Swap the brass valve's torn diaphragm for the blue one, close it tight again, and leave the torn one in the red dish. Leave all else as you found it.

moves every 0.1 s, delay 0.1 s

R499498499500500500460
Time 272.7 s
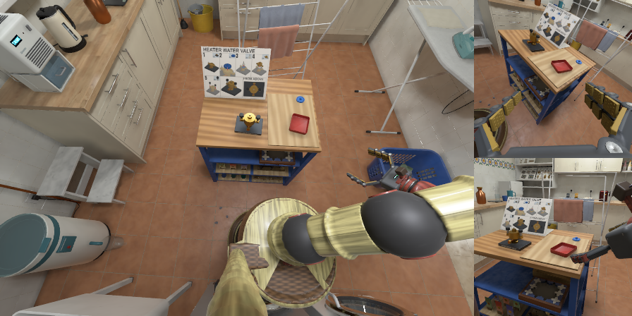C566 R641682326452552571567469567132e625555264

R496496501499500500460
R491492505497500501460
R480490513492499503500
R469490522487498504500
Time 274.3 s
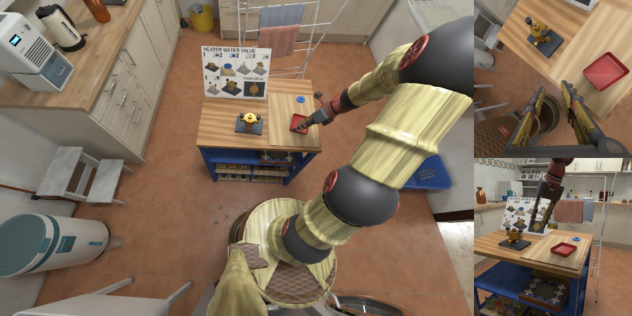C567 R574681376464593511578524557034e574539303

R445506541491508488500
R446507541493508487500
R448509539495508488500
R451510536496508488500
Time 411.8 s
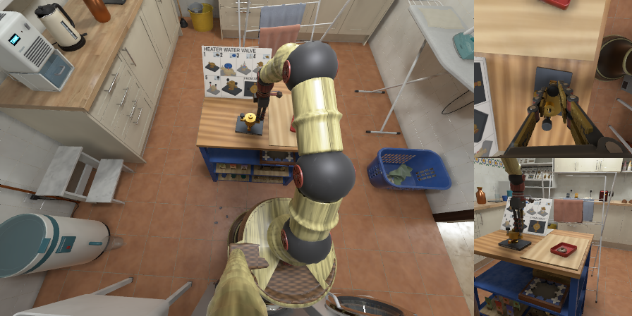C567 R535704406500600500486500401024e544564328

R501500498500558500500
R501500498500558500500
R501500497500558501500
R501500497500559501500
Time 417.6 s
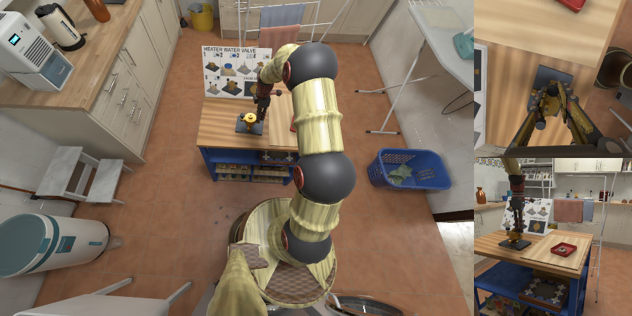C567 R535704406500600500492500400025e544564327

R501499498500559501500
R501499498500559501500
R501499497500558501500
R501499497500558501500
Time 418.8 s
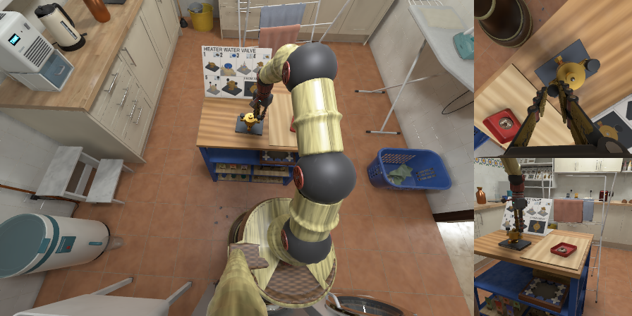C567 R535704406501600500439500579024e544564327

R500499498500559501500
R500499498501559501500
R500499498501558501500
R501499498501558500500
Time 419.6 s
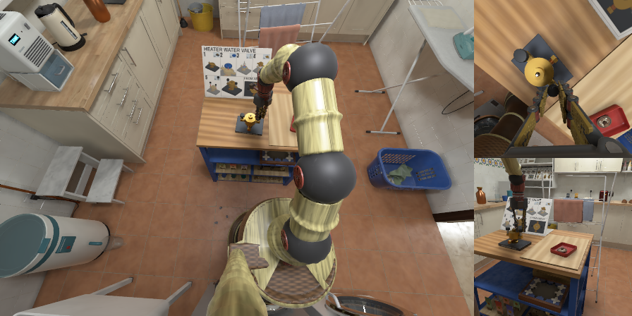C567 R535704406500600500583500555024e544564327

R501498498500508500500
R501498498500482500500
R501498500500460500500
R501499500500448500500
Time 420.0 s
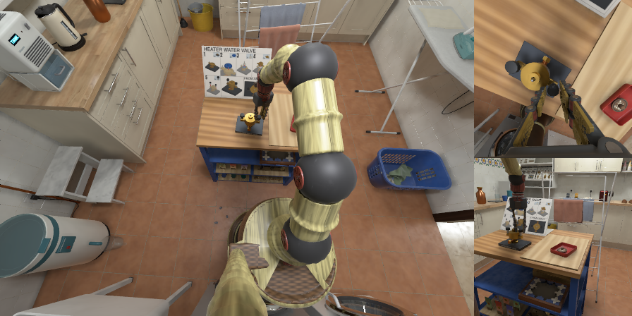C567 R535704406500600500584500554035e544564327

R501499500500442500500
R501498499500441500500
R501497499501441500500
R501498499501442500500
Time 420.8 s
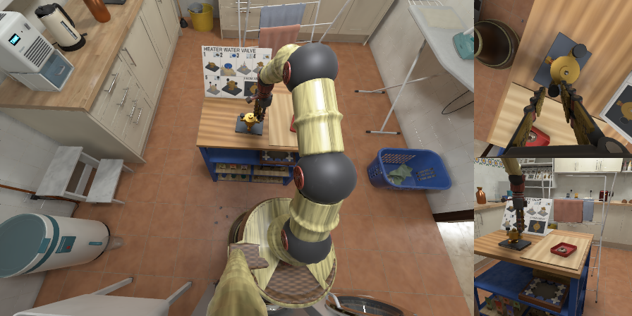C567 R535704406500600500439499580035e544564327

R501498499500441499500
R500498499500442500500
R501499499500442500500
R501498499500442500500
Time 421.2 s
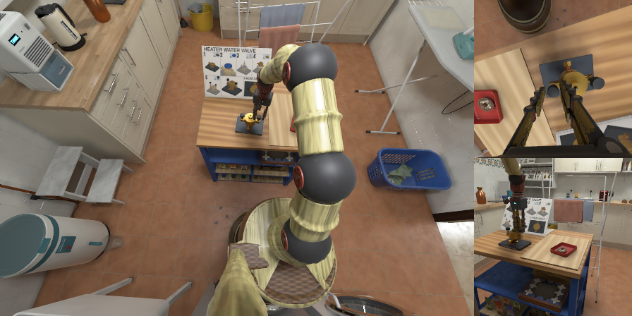C567 R535704406500600500400500508035e544565327

R501498499500441500500
R501498499500441500500
R501499499500442500500
R501499499501442500500
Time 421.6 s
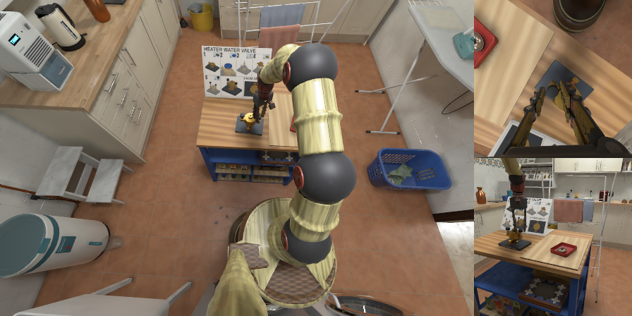C567 R535704406500600500427500432035e544565328

R501498499501441500500
R501498498500441500500
R501498498500442499500
R501498499500443500480
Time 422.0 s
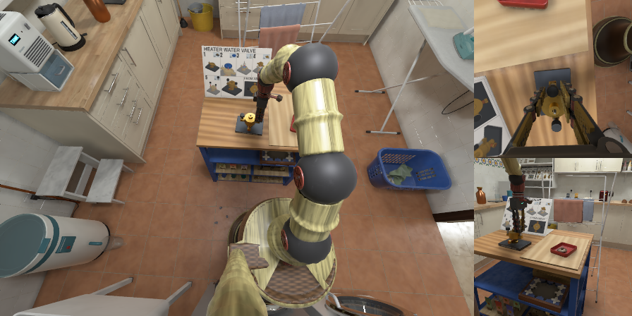C567 R535704406500600500502500400035e544565327

R501498499500452500500
R501498499500464500500
R501499499501480500500
R501498499501492500500
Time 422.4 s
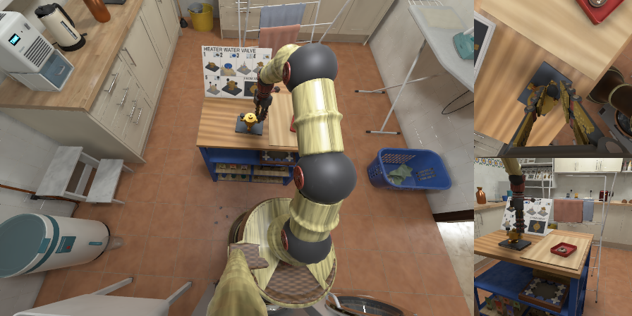C567 R535704406500600500561500421026e544565327

hold
Re499501510
hold
R501498498
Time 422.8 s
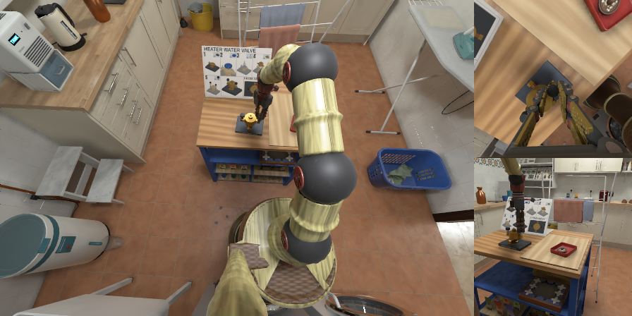C567 R535704406500600501562500422025e544564328

hold
hold
R501498498500513500500
R501498498500528500500
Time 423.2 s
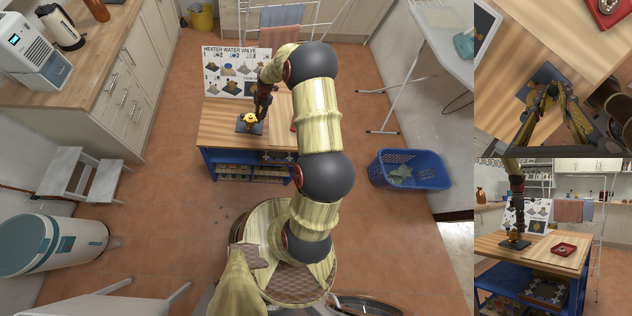C567 R535704406500600501557500418024e544564327

R501498498500543501500
R501498498500553501500
R501498498500558501500
R501498498500559501500
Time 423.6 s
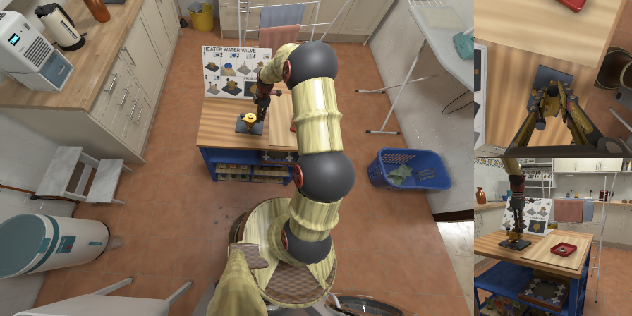C567 R535704406500600500503500400024e544564327

R501498498500560501500
R501498498500560501500
R501498498500560501500
R501498498500560501500
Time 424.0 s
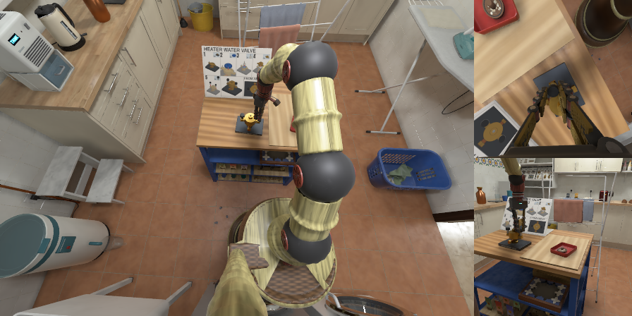C567 R535704406500600500428500431024e543564328

R501498498500560501500
R501498498500559501500
R501498498500559501500
R501498498500559501500
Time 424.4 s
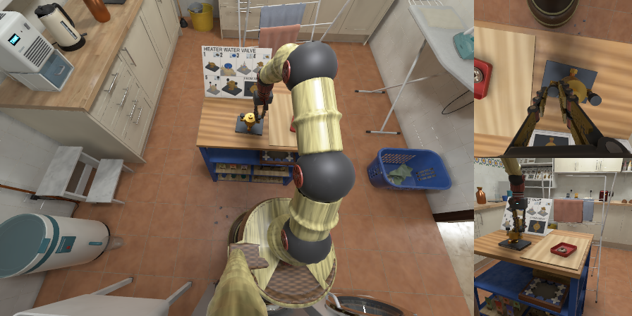C567 R535704406501600500402501518024e543564328

R500498498500559501500
R500498498501559501500
R500498498501559501500
R500498498501558501500
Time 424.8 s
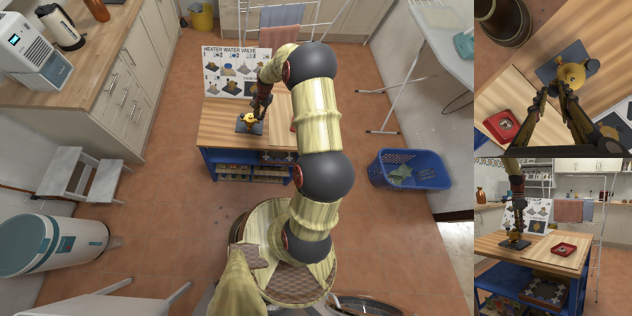C567 R535704406501600500439501579024e543564328

R501498498501558501500
R501498498501559501500
R501498498501559501500
R501498499501559501500
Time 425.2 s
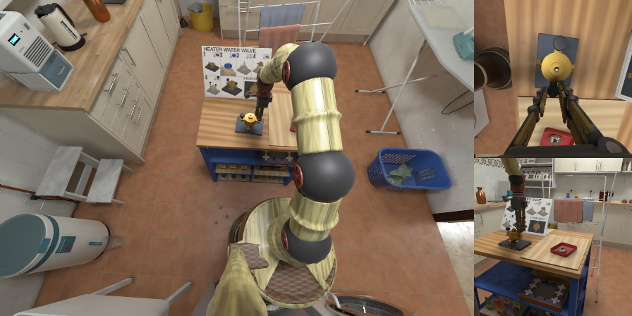C567 R535704406500600499528501596024e544564328

R501498499501559501500
R501498499501557500510
R501498499501548500500
R501498499500534500500
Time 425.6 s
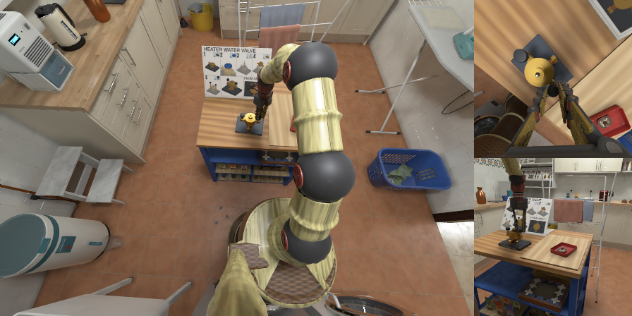C567 R535704406500600500584500555024e544564328

R501498499500508500500
R501498498501482500500
R501498499501460500500
R500498499500447500500
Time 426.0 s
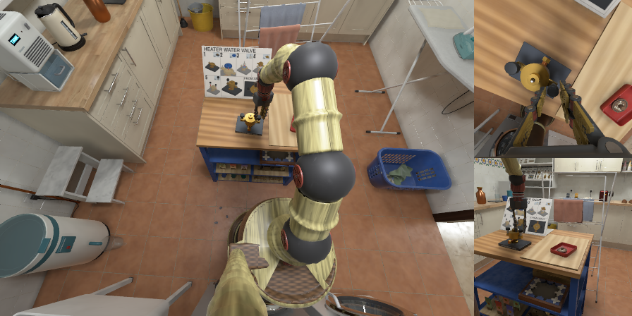C567 R535704406500600500584500554034e544564328

R500498499500442500500
R501499499500441500500
R502498499500441500500
R501498499500442500500
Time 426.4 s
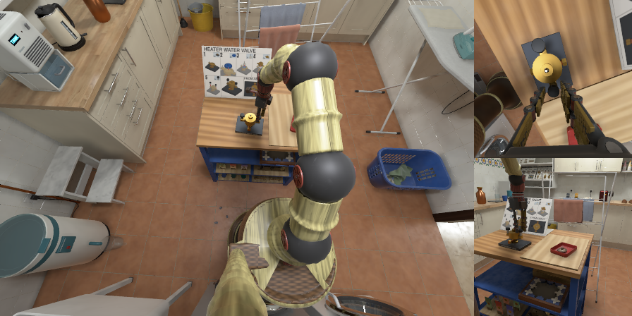C567 R535704406500600500507500600034e544564328

R501498499501442500500
R501498499501441500500
R501498499500441500500
R501498499500442499500
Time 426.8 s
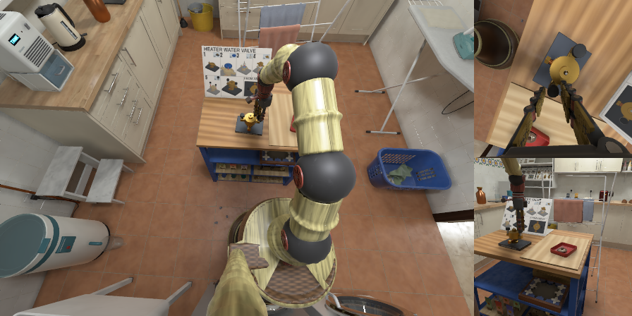C567 R535704406500600500439500579034e544564328

R501499499500442499500
R501498499500441500500
R501498499500441500500
R501498499500442500500
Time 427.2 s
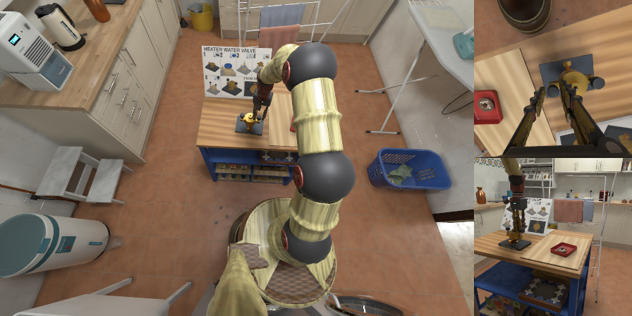C567 R535704406500600500400500508034e544564328

R501498499500442500500
R501498499500442500500
R501498499501441500500
R501498499501441500500
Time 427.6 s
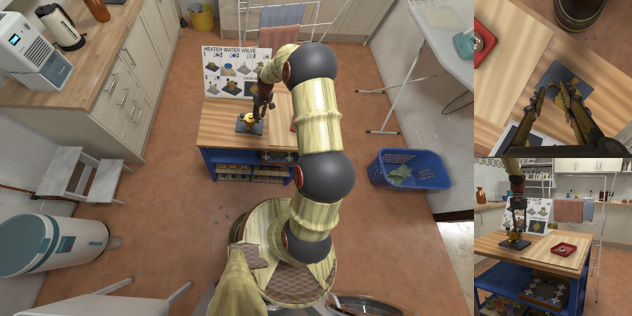C567 R535704406500600500434500425034e544564328

R501498499500441500500
R501499499500442499500
R501499499500442499500
R500498499500443500480
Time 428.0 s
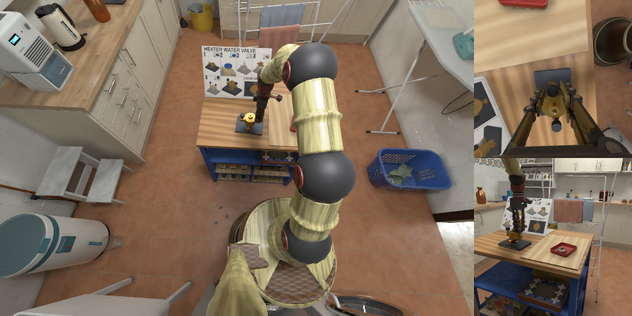C567 R535704406500600500501500400034e543565328

R501498499500452500500
R501498499501466500500
R501498499501492500500
R501498498500518501500
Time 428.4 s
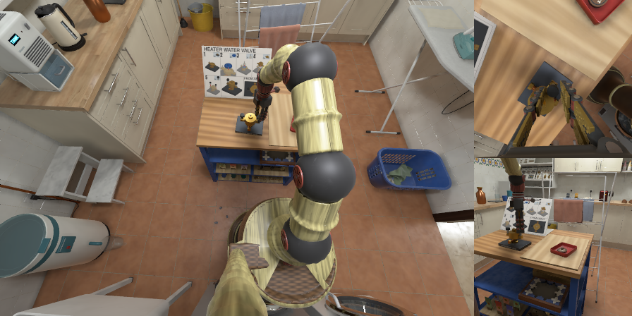C567 R535704406500600501557500418034e544564327

R501499498500540501500
R501499499500553500500
R501499498500558500500
R501499498500558501500
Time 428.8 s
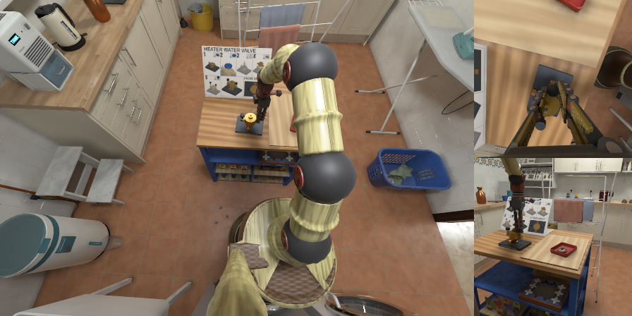C567 R535704406500600501502501400025e544564327

R501499498500559501500
R501499498500559501500
R501499498499559501500
R501499498499558501500
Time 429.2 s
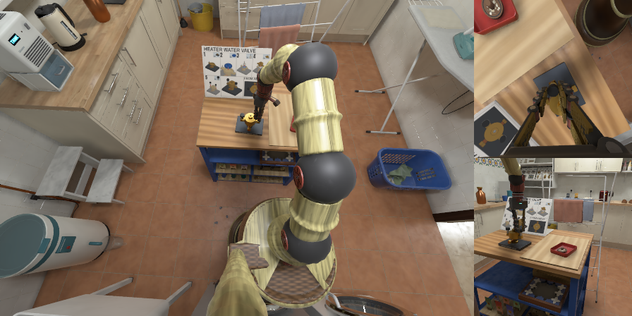C567 R535704406500600501427501431024e544564327

R501499498500558501500
R501499498500559501500
R501499498500559501500
R501499498500559501500
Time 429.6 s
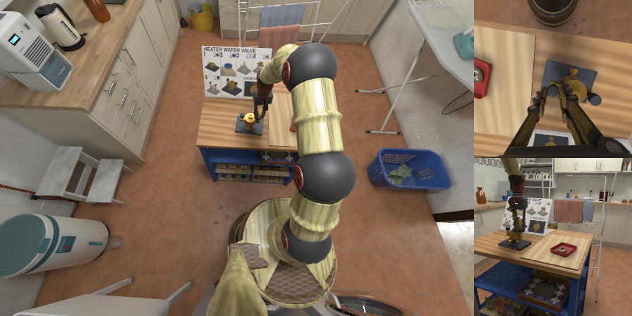C567 R535704406501600501400501508024e543565327

R500499498500559502500
R500499498500559502500
R500499498500558502500
R500499498501558501500
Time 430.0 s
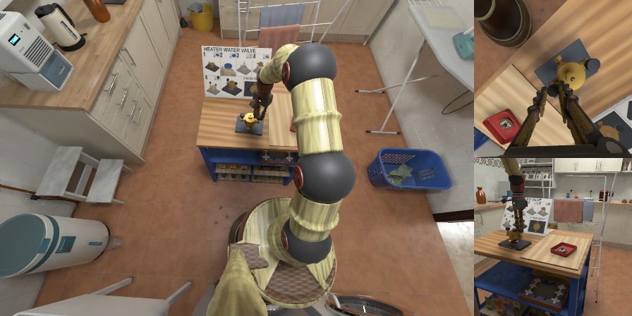C567 R535704406501600500439501579024e543565328

R500499498501559501500
R500499498501559501500
R500499498501559501500
R500499499500559501500
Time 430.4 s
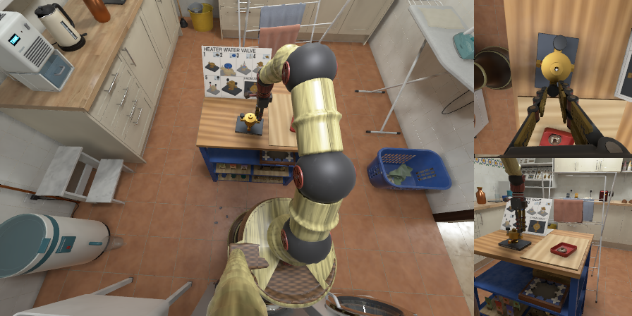C567 R535704406501600500526500596025e543565327

R501499499500560501500
R501499499500559501500
R501499498501550501500
R501499498500539500500
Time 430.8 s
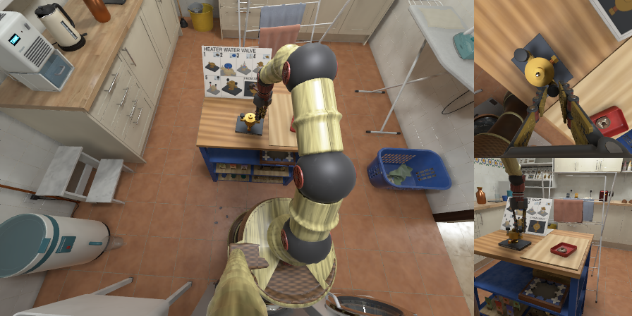C567 R535704406500600500582500557025e544565328

R501499498500523500500
hold
hold
hold
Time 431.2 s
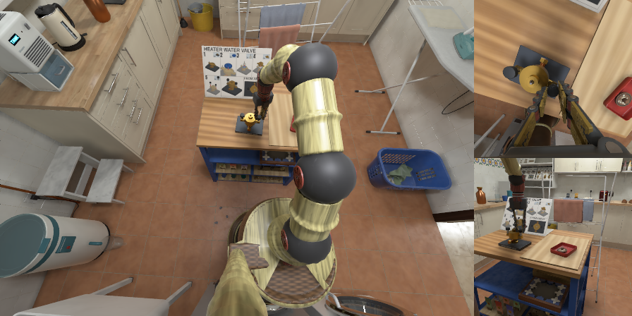C567 R535704406500600500594500533024e544565327

R501498499500501500510
R501498499500501500506
hold
hold
hold
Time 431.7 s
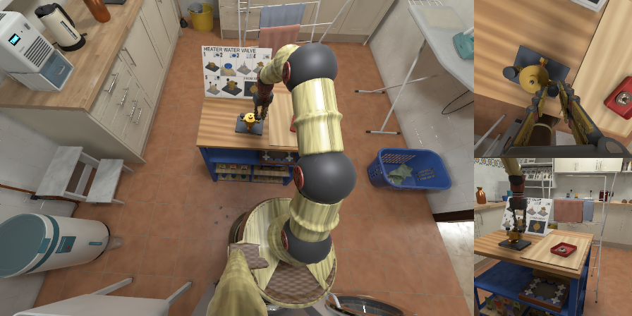C567 R535704406500600500595500532031e544565328

hold
R501498499500500500503
hold
R501493499500500500539
R501485499
R501473497503499502500
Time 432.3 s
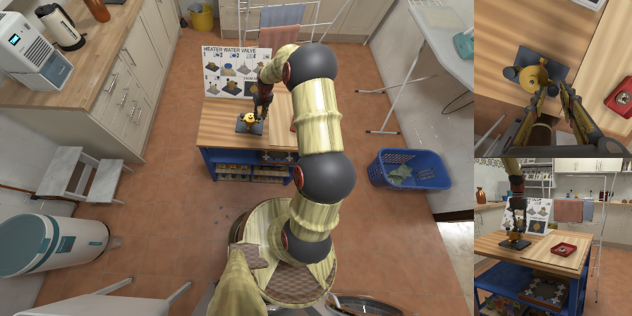C567 R535702406500600500595500532043e544563326

R501461493506497504500
R501453488512494508500
R501453481518491511500
R503461478521489512500
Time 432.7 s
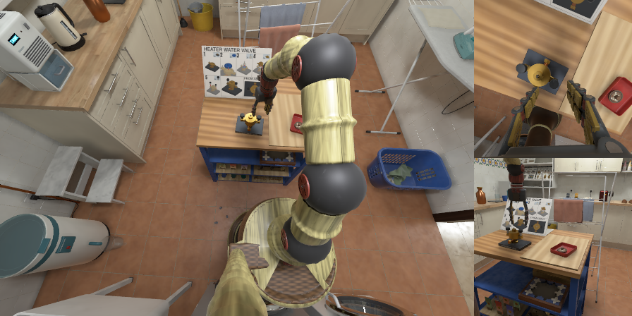C567 R535688403492599512592503538070e548548310

R503472480520490510500
R503482484518492509500e512487469
R503489486516493508500
R503492487514494506500
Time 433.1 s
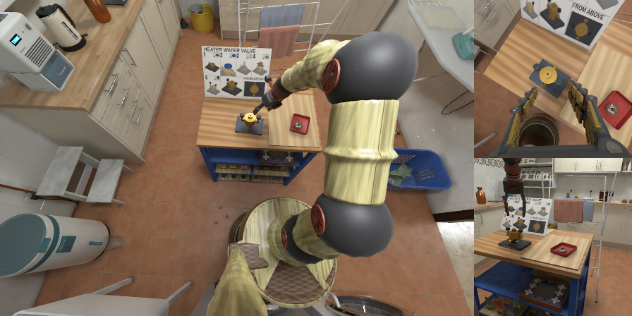C567 R535677396473588539585503552070e553542295

R503496489511495504500
R502499492507497503500
hold
hold
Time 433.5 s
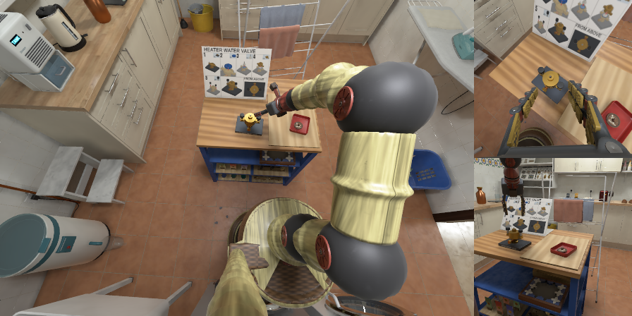C567 R536677393468582547583500556070e554546288

hold
hold
R500498498501500500500
hold
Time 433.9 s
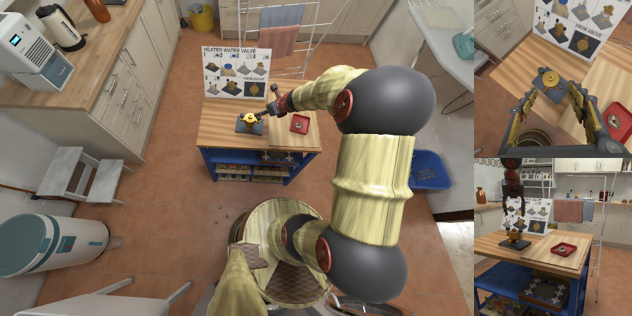C567 R536677393468582547583500556070e554546286

hold
hold
R501499499
hold
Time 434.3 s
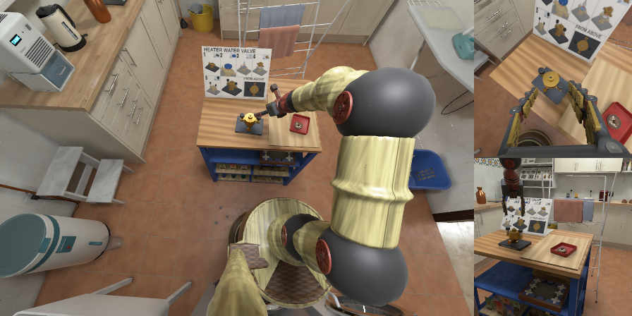C567 R536677393468582548583500556070e554546287

hold
hold
hold
hold
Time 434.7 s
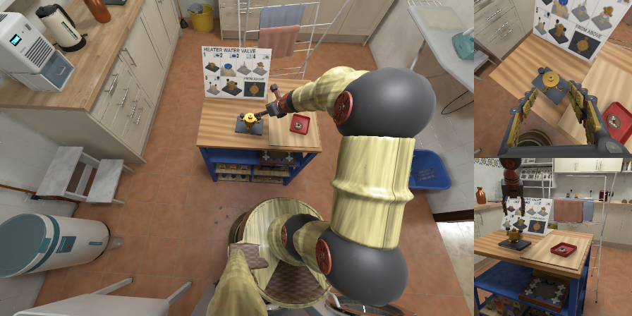C567 R536677393468582548583500556070e554546286

hold
hold
hold
hold
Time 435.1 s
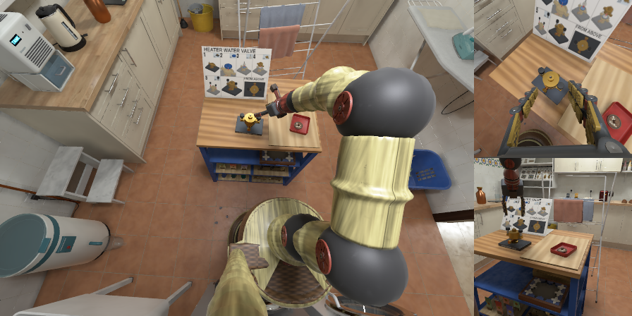C567 R536677393468582548583500556070e554546286

done
